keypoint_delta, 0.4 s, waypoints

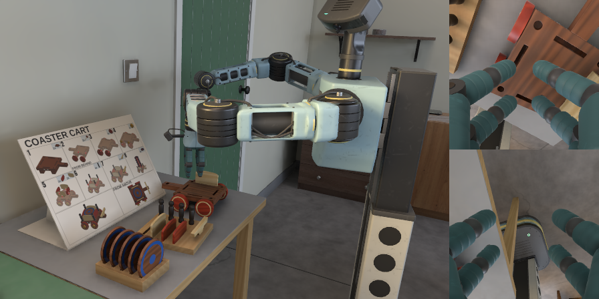R -70 375 1419, -1 100 1, 56 0 83, 47, tips 19 -32 131, 19 32 131, -19 31 131, -19 -31 131. L -75 400 1094, 1 100 -1, -18 1 98, 13, tips 18 15 131, 19 -15 131, -19 -14 131, -19 15 131. Base. Camera 533, 2 28 96, 100 -5 0

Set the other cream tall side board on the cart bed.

R500500499502500505497500497i500500500m500500500r500500500 L462510413481499499517499505t500500500i500500500m500500500r500499500 B500500500
